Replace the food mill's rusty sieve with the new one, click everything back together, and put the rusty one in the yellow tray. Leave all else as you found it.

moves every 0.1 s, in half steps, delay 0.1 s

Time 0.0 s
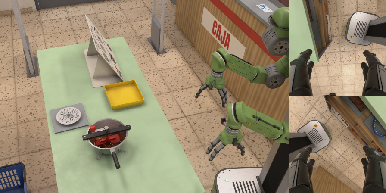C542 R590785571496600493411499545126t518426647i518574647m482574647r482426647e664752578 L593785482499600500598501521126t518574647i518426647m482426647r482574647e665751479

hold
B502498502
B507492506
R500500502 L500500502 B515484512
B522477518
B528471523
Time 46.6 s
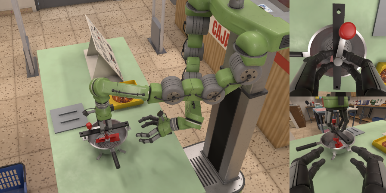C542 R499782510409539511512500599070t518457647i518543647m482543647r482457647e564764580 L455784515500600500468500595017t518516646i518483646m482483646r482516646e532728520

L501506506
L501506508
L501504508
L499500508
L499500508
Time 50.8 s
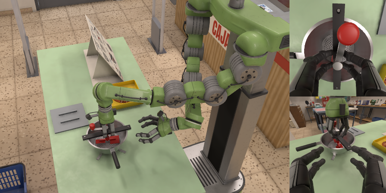C542 R499782511409539511512500599070t518457647i518543647m482543647r482457647e564764580 L458790516499600500468500595017t518516645i518483646m482483645r482516645e535734521

L502490502
hold
hold
hold
L502498502
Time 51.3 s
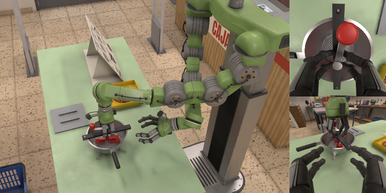C542 R499782511409539511512500599070t518457647i518543647m482543647r482457647e564764580 L458790516500600500468500595017t518516645i518483646m482483646r482516645e535734521

L502502502t500477488i500535481m500534481r500467481
L502502500t500492497i500513496m500513496r500487496
L504500500t500501500i500500501m500500501r500500501
Lt500501500i500499500m500499500r500501500
Lt500501499i500498499m500498499r500501499
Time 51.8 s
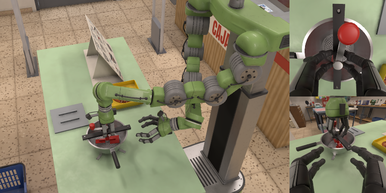C542 R499782511409539511512500599070t518457647i518543647m482543647r482457647e564764580 L458790516499600500468500595021t518518646i518481647m482482647r482518647e535734521

Lt500501499i500498499m500498499r500501499
Lt500505500i500494500m500495500r500505500
Lt500507501m500494501r500507501
hold
hold
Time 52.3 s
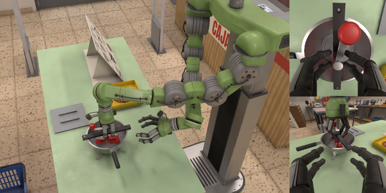C542 R499782511409539511512500599070t518457647i518543647m482543647r482457647e564764580 L458790516499600500468500595034t518525646i518475646m482475647r482525647e535734521

L502494502t500503500i500497500m500497500r500503500
L502472502t500508500i500491500m500492500r500508500
L502448500t500513500i500486500m500487500r500513500
L502428500t500514500i500485500m500485500r500515500
L502418500
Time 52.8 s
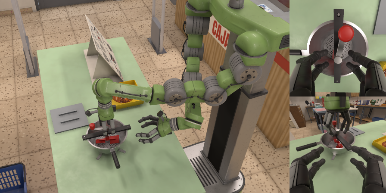C542 R499782511409539511512500599070t518457647i518543647m482543647r482457647e564764580 L458780515499600500468500595060t518538646i518463646m482463647r482537647e535729521

L501414490
L500420476500498502500
L498436448499498514500
L497454419498500526500
L496466407497500530500
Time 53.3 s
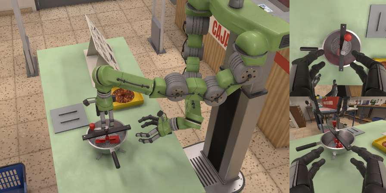C542 R498783511409539511512500599070t518457647i518543647m482543647r482457647e564764580 L457763507491600499467498595069t518543646i518457646m482457647r482543647e535721518

L496472407497500530500
L495480421498500524500
L497486442498500518500
L499492470499500510500
hold
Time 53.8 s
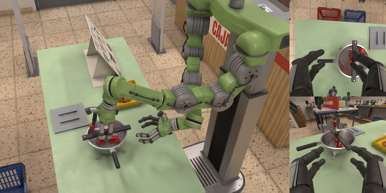C542 R499783510409539511512500599070t518457647i518543647m482543647r482457647e564764580 L455757485469595498469492595069t518543646i518457646m482457647r482543647e541728507

hold
L502498504
hold
hold
R527504508
R553508517
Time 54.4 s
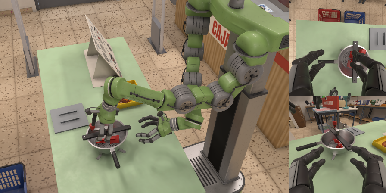C542 R499783511409539511512500599070t518457647i518543647m482543647r482457647e564764581 L455757485469595498469492595069t518543646i518457646m482457647r482543647e542728507

R561510519
R557510517
R535506511
hold
hold
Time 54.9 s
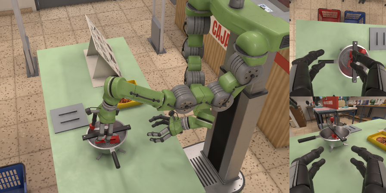C542 R512785514408539511511500599070t518457647i518543647m482543647r482457647e568765584 L455757485469595498469492595069t518543646i518457646m482457647r482543647e542728507

hold
hold
R502498502
hold
hold
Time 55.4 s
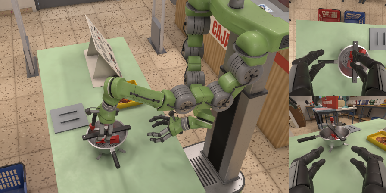C542 R512785514409539511512500599070t518457647i518543647m482543647r482457647e568765584 L455757485469595498469492595069t518543646i518457646m482457647r482543647e542728507

hold
hold
hold
hold
hold
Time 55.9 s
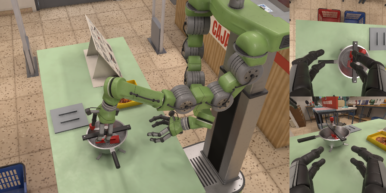C542 R512785514409539511512500599070t518457647i518543647m482543647r482457647e568765584 L455757485469595498469492595069t518543646i518457646m482457647r482543647e542728507

hold
hold
hold
hold
hold
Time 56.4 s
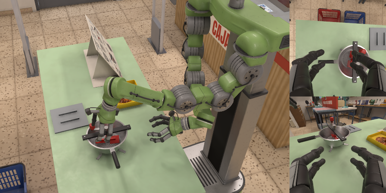C542 R512785514409539511512500599070t518457647i518543647m482543647r482457647e568765584 L455757485469595498469492595069t518543646i518457646m482457647r482543647e542728507

done
